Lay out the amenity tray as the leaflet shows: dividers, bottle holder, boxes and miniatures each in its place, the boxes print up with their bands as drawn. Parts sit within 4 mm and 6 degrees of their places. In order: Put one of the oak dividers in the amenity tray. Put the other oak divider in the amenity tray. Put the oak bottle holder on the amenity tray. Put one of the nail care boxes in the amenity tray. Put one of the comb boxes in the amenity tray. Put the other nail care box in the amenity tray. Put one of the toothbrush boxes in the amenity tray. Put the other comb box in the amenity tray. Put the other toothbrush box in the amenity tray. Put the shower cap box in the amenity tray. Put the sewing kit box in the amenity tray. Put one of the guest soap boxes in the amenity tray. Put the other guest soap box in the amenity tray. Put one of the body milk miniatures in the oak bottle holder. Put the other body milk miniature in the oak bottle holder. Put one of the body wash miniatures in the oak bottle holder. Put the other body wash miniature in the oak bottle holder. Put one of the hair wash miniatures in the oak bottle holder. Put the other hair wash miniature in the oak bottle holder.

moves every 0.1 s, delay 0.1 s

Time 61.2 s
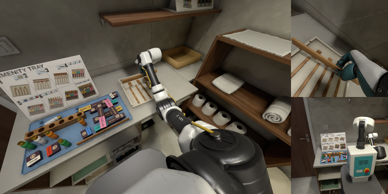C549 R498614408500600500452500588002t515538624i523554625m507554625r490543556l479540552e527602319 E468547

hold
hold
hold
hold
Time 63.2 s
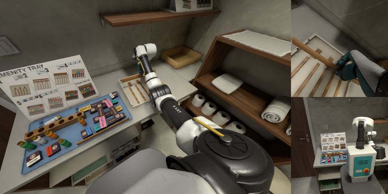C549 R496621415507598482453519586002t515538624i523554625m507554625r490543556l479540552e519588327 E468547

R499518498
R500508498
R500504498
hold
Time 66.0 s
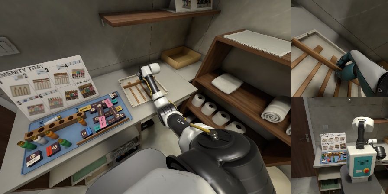C549 R496635415492599508452489587002t515536624i523553625m506553624r490543556l478539553e531608315 E468547

hold
hold
Rt500504499i500498499m500498499
Rt500500499i500499500m500499500
Rt500498500i500502500m500502500
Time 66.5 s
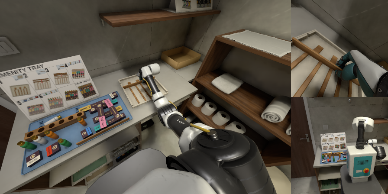C549 R496635414492599508452489587003t515536624i523554625m507554624r490543556l478538554e531608315 E468547

Rt500496500i500504500m500504500
Rt500496500i500505500m500505500
R500498499
Rt500499500i500505500m500504500r500498504l500500503
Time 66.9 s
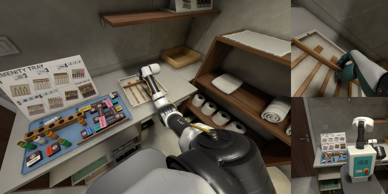C549 R496636414492599508452489587011t515532624i523558625m507558624r490543556l478538554e531608315 E468547

Rm500504500r500499504
R500495498r500498507l501500502
R500489498m500502501l501500502
R500479497r500500504
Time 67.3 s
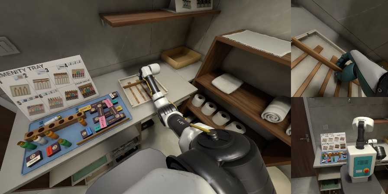C549 R496635414492599508452489587016t515531624i523562625m507562625r490541561l478538556e532608315 E468547

R500466496r500500502
R499458487500501500500r500500502l500501501
R498456474499502499500
R497465458498504498500r500500502l500501501
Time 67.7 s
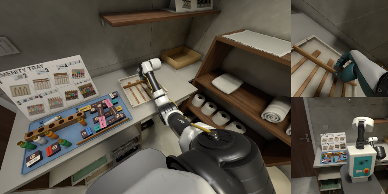C549 R496622411492599509453489587016t515532624i523562625m507563625r490541565l479538558e532608315 E468547

R497476446497505497500l500500501
R497488437496506497500
R497495435495506497500
R497499437495506497500
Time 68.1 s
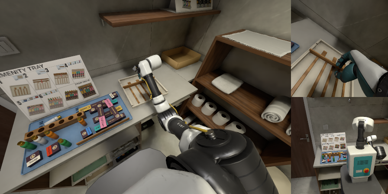C549 R495614390496600506459493591016t515532624i523562625m507563625r490541566l478539559e531616306 E468547

R497500441496505497500
R498499451496505497500
R498499465
R499499480498502499500
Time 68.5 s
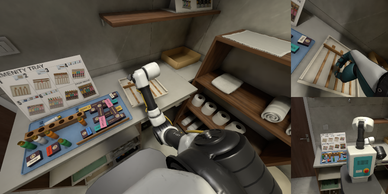C549 R495614369499600501465498594016t515532624i523562625m507563625r490541566l478539559e523623295 E468547

R500500491
hold
R499499498
hold
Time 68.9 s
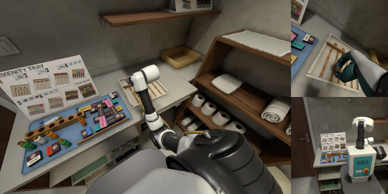C549 R495614366500600500466500594016t515532624i523562625m507563625r490541566l478539559e522623293 E468547

hold
B496505503
B490512509
B482521515
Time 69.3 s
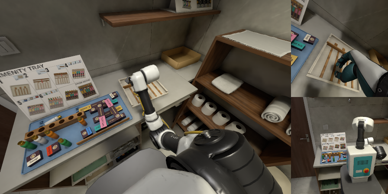C549 R494615365500600500466500594016t515532624i523562625m507563625r490541566l478539559e520623290 E468547

B476529521
B471534525
B467538528
B465540529
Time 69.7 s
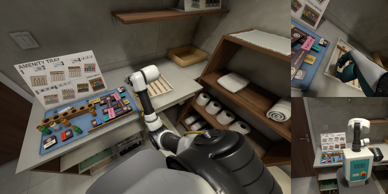C549 R494614365500600500466500594016t515532624i523562625m507563625r490541566l478539559e519623289 E468547

B466539529
B467537527
B471534524
B476528521
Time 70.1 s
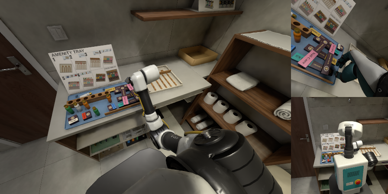C549 R495614366500600500466500594016t515532624i523562625m507563625r490541566l478539559e521623291 E468547

B483520515
B490512509
hold
hold
